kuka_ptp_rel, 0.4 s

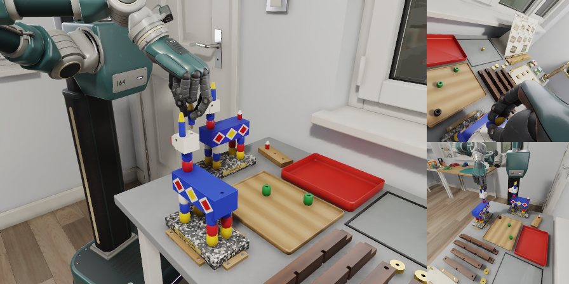R joints 138 61 -122 120 87 -60 46, 500 -176 258, 1 1 -100, 97 23 2, 4, tips 15 36 124, 24 53 125, 6 56 125, -10 42 56, -22 42 51. Torso joints 564. Camera 876 -627 457, -53 74 -41, 82 58 -1

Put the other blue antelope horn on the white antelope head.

PTP_REL {A1 0.19, A2 1.09, A3 0.08, A4 0.11, A5 0.01, A6 -0.61, A7 -0.16}
GRIP(0.0)
